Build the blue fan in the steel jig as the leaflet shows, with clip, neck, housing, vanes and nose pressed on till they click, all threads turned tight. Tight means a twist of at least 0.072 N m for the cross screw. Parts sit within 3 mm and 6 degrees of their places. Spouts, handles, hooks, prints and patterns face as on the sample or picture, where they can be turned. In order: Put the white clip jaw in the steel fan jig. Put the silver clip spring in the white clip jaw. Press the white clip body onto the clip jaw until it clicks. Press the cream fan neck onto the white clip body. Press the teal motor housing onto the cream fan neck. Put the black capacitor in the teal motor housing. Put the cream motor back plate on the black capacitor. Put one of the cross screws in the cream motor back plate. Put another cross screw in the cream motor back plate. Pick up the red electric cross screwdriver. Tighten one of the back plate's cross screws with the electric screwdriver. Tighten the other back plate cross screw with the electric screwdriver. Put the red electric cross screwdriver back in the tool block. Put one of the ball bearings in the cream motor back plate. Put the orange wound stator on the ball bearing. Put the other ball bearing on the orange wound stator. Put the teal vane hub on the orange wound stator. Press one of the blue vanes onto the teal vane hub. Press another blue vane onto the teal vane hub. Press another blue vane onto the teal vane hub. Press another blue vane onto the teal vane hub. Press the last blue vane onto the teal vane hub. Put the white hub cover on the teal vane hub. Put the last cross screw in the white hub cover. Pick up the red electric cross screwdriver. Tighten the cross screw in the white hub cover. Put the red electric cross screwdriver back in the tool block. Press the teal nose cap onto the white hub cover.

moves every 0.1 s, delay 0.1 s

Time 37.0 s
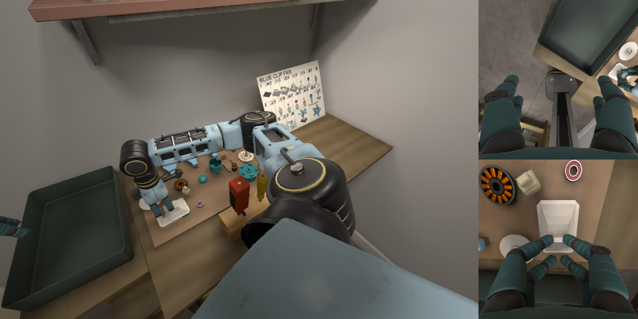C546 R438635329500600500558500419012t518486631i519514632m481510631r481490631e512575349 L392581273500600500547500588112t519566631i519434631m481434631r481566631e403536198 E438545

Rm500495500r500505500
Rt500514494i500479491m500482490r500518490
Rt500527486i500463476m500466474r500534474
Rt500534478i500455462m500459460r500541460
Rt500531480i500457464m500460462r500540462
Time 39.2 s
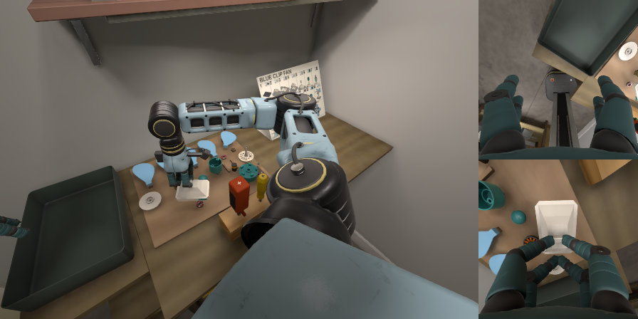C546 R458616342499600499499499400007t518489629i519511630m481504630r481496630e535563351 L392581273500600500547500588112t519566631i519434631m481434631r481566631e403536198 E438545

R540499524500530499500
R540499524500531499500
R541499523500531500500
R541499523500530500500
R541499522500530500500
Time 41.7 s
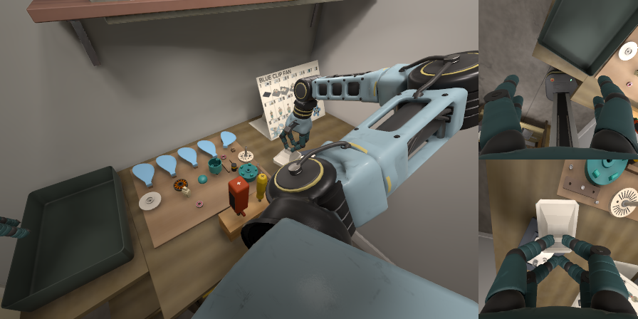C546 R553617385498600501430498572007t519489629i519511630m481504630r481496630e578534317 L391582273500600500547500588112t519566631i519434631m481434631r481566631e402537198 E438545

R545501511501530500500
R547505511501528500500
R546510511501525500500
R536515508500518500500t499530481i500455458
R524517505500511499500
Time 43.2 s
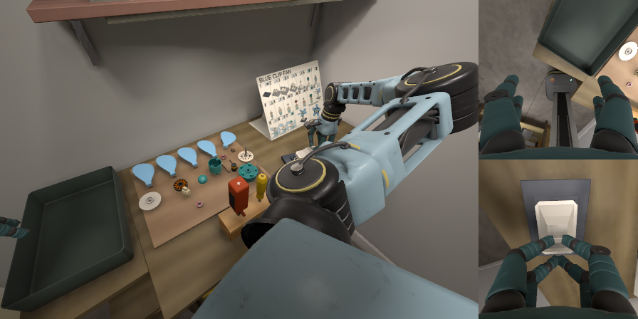C546 R577625392498600503473497596007t518488629i519511630m481504630r481496630e578539320 L391582273500600500547500588112t519566631i519434631m481434631r481566631e402537198 E438545

R501505498
R501505498
R500505499
R500504499
R500504499
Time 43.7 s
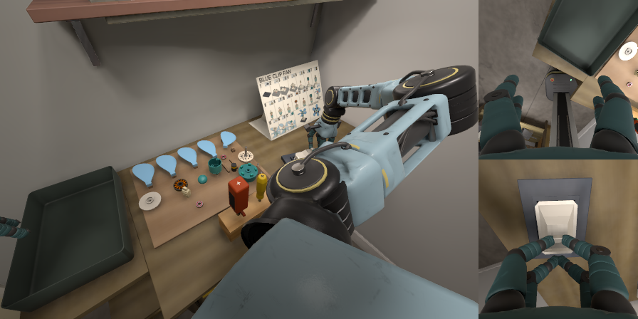C546 R577627392498600503473496596007t518488629i519511630m481504630r481496630e578540320 L391582273500600500547500588112t519566631i519434631m481434631r481566631e402537198 E438545

R500504498
R500505498
R501505498
R501505499
R501506499
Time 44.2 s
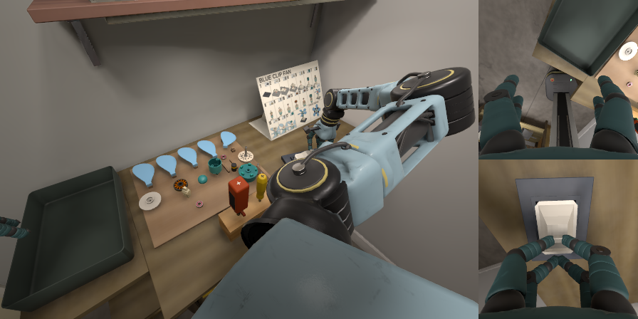C546 R577629392497600503473496596007t518489629i519511630m481504630r481496630e578541321 L391582273500600500547500588112t519566631i519434631m481434631r481566631e402537198 E438545

R501508499
R500510499
R500511499t501531479i500455460
R500513500
R501514500
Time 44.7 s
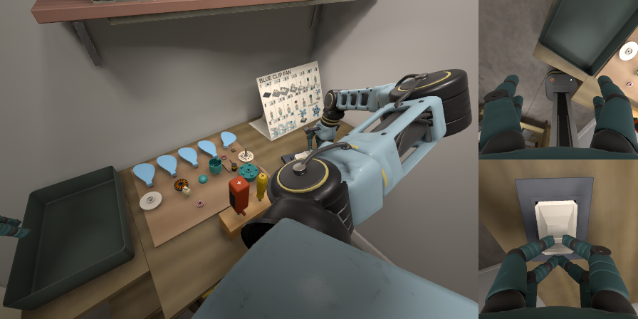C545 R577630393497600504474495596006t518489629i519511630m481504630r481496630e578542322 L392582274500600500547500588112t519566631i519434631m481434631r481566631e403537199 E438545

R501515499
R501517499499500499500
R502502502500500500500
hold
hold
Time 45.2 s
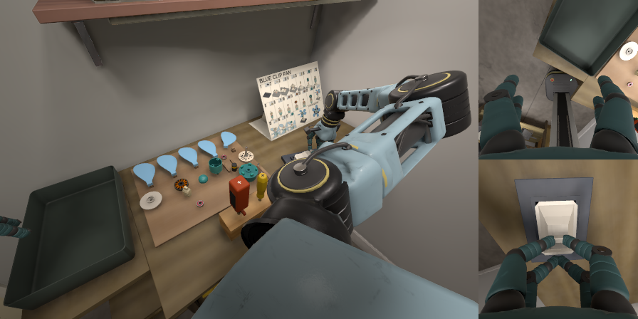C545 R577630393496600504474495596006t518489629i519512630m481504630r481496630e578542322 L391582274500600500547500588112t519566631i519434631m481434631r481566631e403537199 E438545

hold
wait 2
Rt500529482i500456464m500460462r500540462 L501500500
R501501501t500515493i500475487m500477485r500523485
R502500501t500499500i500501500m500501500r500499500
R502499501t500498500i500502500m500502500r500498500
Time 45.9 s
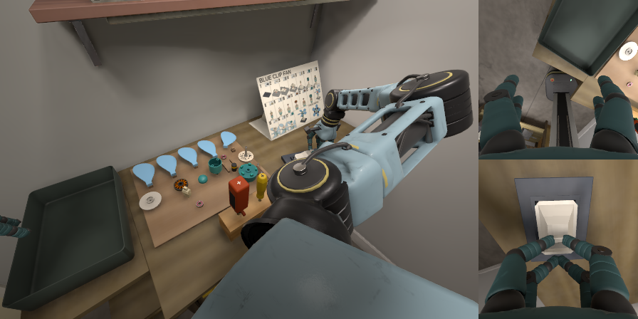C545 R577630393496600504473495596007t519489629i519512630m481505630r481495630e578542321 L391582274500600500547500588112t519566631i519434631m481434631r481566631e403537199 E438545

Rt500496500i500504500m500504500r500496500
Rt500497500i500504500m500503500r500497500
Ri500503500
Ri500500499m500502500r500498500
Rt500499500i500499500
Ri500499500
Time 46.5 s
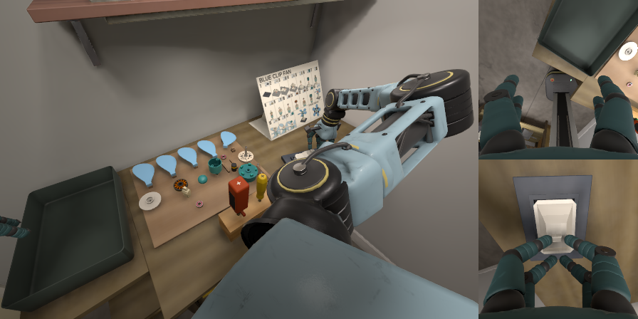C546 R577629392496600504474495596016t519484629i519516630m481510630r481490631e578542321 L391582273500600500547500588112t519566631i519434631m481434631r481566631e402537198 E438545

R500498499t500499500
R500490498
R498481498t500494501i500506500m500511500r500489500
R489476495500499500500t500491501i500508500m500513500r500487500
R476478491500497500500t500494502i500507501m500512501r500488501
R458486486499494500500i500505501m500507500r500493500
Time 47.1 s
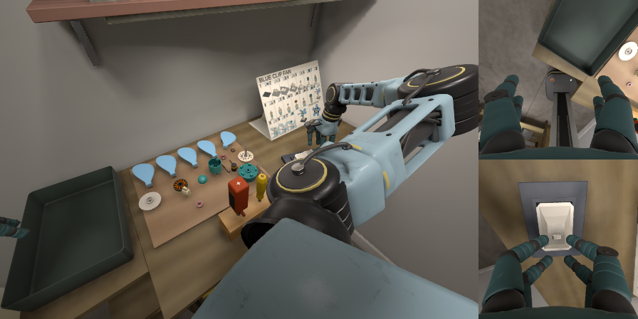C546 R575624392497600504473495596027t519477630i519521630m481519631r481481631e578539319 L391582273500600500547500588112t519566631i519434631m481434631r481566631e402537198 E438545

R443493481499490500500m500504500r500496500
R432499478499487500500m500502500
R426502476499485500500t500499500
R424503475499484500500
R424504475499483500500
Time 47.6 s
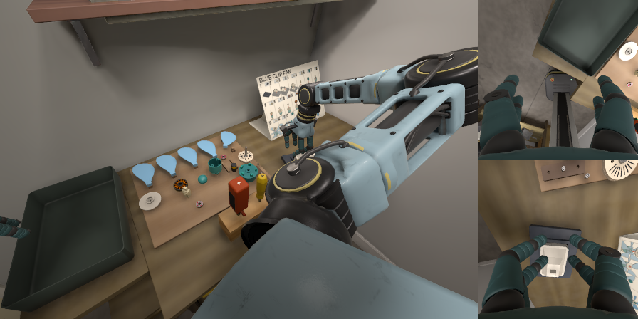C546 R549622384497600503457496590032t519476631i519524631m481524631r481476631e577533318 L391582273500600500547500588112t519566631i519434631m481434631r481566631e402537198 E438545

R424504475499483500500
R424504475499484500500
R423504475499484500500
R423504475500484500500
R424504475500484500500
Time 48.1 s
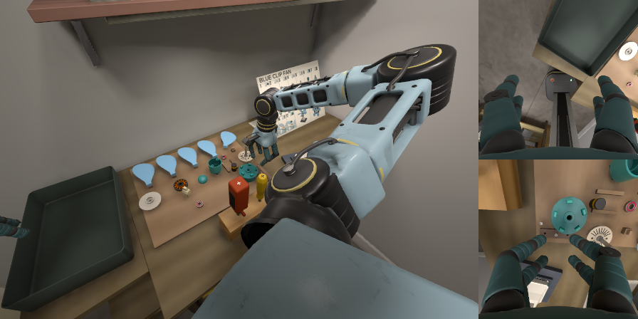C546 R516624374498600501437498577033t519475631i519524631m481524631r481476631e571535327 L392582273500600500547500588112t519566631i519434631m481434631r481566631e402537198 E438545

R424503475500484500500
R425503475500484500500
R424503475500484500500
R424503475500484500500
R425504475500484500500
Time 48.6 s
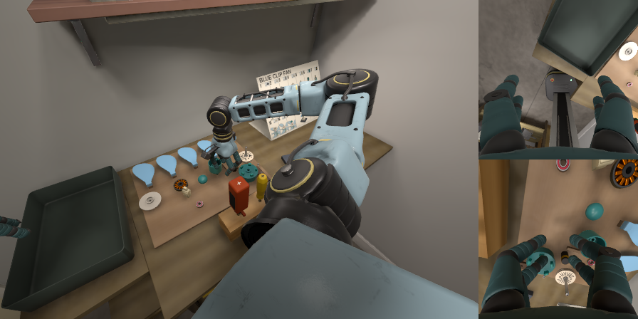C546 R483625364500600500420500560033t519475631i519524631m481524631r481475631e557549342 L392582273500600500547500588112t519566631i519434631m481434631r481566631e403537198 E438545

R430505477500486500500
R437506479500488500500e444539511
R452508483500492501500e455525506
R468509488e468517502
R484508493e484510500
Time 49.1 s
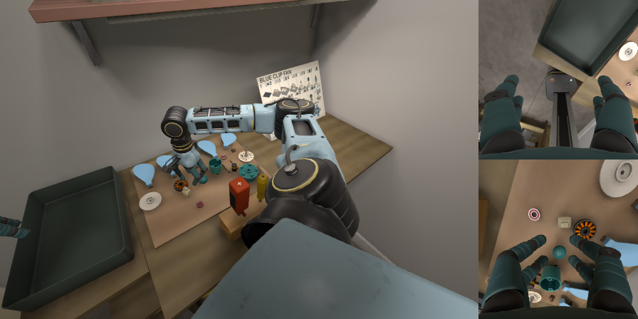C546 R456629355500600500410501544033t519475631i519524631m481524631r481475631e533568350 L392582273500600500547500588112t519566631i519434631m481434631r481566631e403536198 E438545

Re492505500
hold
hold
hold
R501508499
